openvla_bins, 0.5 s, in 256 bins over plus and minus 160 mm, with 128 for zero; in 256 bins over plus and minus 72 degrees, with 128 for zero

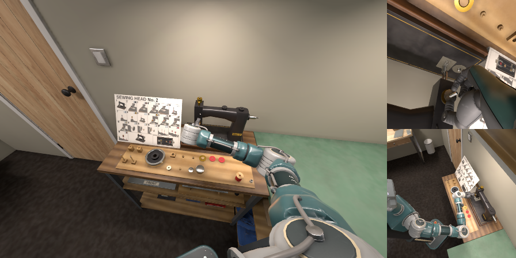R 21 -34 727, 23 -67 71, -25 66 71, 11, tips 17 27 106, 18 64 107, 7 44 68, -10 41 61, -21 40 55. Base. Head -21 44. Camera 653, 0 -72 -69

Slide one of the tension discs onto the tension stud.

129 125 131 128 128 128 46 128 123 129 128 134 129 128 128 128 128 128 129 128 128 129 128 128 128 128 128
